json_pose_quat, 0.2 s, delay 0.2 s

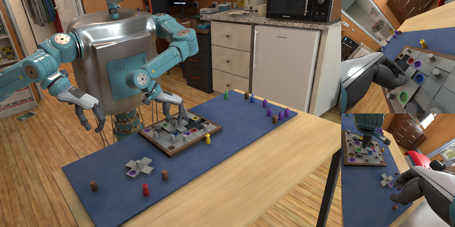R 511 -310 948, -1 0 -100, 79 61 0, 21, tips 15 29 124, 24 64 125, 6 65 125. L 500 -1 833, 3 4 -100, -28 -96 -5, 4, tips 15 -35 124, 24 -55 126, 6 -53 125. Base. Camera 1234 -482 1341, -74 47 -48, 58 81 -11
{"right": {"position": [0.511, -0.310, 0.948], "rotation": [0.003, -0.439, -0.899, 0.000], "gripper": 0.021, "thumb": [0.015, 0.029, 0.124], "index": [0.024, 0.064, 0.125], "middle": [0.006, 0.065, 0.125]}, "left": {"position": [0.500, -0.001, 0.833], "rotation": [0.024, -0.990, 0.141, -0.014], "gripper": 0.004, "thumb": [0.015, -0.035, 0.124], "index": [0.024, -0.055, 0.126], "middle": [0.006, -0.053, 0.125]}, "base": [0.000, 0.000, 0.000]}

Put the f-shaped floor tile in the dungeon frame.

{"right": {"position": [0.511, -0.311, 0.948]}, "left": {"position": [0.500, -0.002, 0.831], "rotation": [0.023, -0.990, 0.141, -0.014], "gripper": 0.000, "thumb": [0.018, -0.046, 0.121], "index": [0.022, -0.046, 0.123], "middle": [0.006, -0.052, 0.125]}}
